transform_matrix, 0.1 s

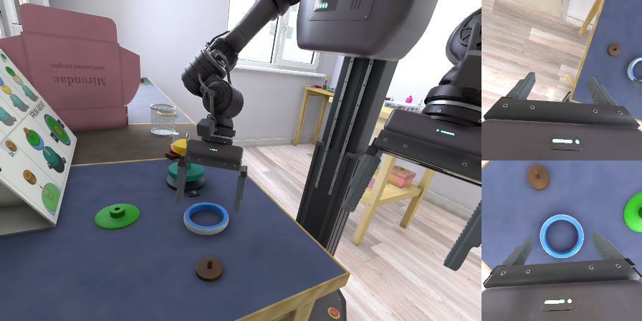R 477 32 888, 24 24 -94, 69 -72 0, 110. L 430 337 1020, 38 0 -93, 2 -100 0, 96. Base. Camera 720 385 1173, -61 -68 -40, -77 62 12
right matrix: 0.678 0.693 0.245 0.477 0.651 -0.721 0.239 0.032 0.342 -0.003 -0.940 0.888; gripper: 0.110
left matrix: 0.925 0.020 0.378 0.430 0.020 -1.000 0.005 0.337 0.378 0.003 -0.926 1.020; gripper: 0.096
base: 0.000 0.000 0.000

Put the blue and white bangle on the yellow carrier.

right matrix: 0.677 0.694 0.245 0.480 0.651 -0.720 0.240 0.035 0.343 -0.002 -0.939 0.874
left matrix: 0.925 0.020 0.379 0.430 0.019 -1.000 0.006 0.337 0.379 0.001 -0.925 1.020
